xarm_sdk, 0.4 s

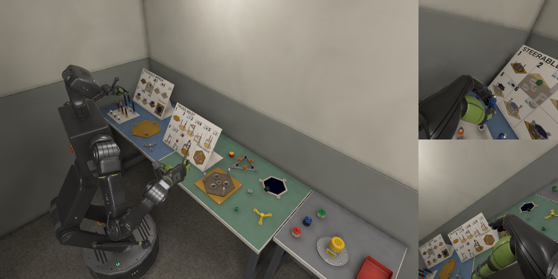R 275 -379 377, 23 92 -31, 97 -25 0, 96, tips 15 -12 123, 21 106 124, 4 106 125, -13 107 122, -28 104 102. L 424 694 173, 75 -3 -66, -5 -100 -1, 9, tips 15 -34 125, 23 -59 125, 7 -56 126, -10 -40 59, -21 -40 54. Base. Camera -64 -1099 1141, 46 63 -63, 82 -57 4
right.set_servo_cartesian([275.4, -379.4, 377.1, -179.8, -72.0, 75.5])
right.set_gripper_position(850)
right.move_thumb(15.0, -12.1, 123.0)
right.move_index(21.1, 105.7, 124.2)
right.move_middle(4.0, 106.3, 125.3)
right.move_ring(-12.5, 106.7, 121.6)
right.move_little(-28.1, 104.4, 102.2)
left.set_servo_cartesian([423.7, 693.9, 172.5, -179.2, -48.4, -3.3])
left.set_gripper_position(80)
left.move_thumb(15.5, -33.6, 124.6)
left.move_index(23.4, -58.7, 125.3)
left.move_middle(6.7, -56.5, 125.8)
left.move_ring(-9.6, -40.1, 59.4)
left.move_little(-21.2, -39.9, 53.8)
base.move(0.0, 0.0, 0.0)

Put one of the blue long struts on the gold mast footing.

right.set_servo_cartesian([275.7, -379.4, 377.0, -179.6, -72.0, 75.3])
right.move_thumb(14.9, -12.0, 123.1)
right.move_index(21.1, 105.6, 124.2)
right.move_ring(-12.6, 106.7, 121.6)
left.set_servo_cartesian([424.4, 693.4, 177.5, -179.2, -48.5, -3.3])
left.set_gripper_position(0)
left.move_thumb(16.2, -42.3, 121.9)
left.move_index(22.8, -55.6, 124.4)
left.move_middle(6.3, -51.5, 123.8)
left.move_ring(-10.5, -41.9, 57.1)
left.move_little(-21.1, -40.9, 52.0)
base.move(0.0, 0.1, 0.0)
